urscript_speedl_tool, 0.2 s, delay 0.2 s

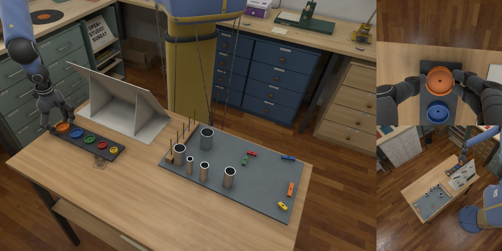R -541 815 831, 2 100 -1, 45 0 89, 48, tips 0 -36 176, 15 34 178, -15 37 178. Base. Camera 853, 2 70 72, 100 -3 0

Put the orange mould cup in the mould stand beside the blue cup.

speedl(in_tool([0.000, 0.000, 0.000, 0.00, 0.00, 0.00]), a=5)
rq_move(195)
set_thumb([0.000, -0.097, 0.026])
set_index([0.000, 0.071, 0.016])
set_middle([0.000, 0.078, 0.018])
set_base([0.000, 0.000, 0.00])
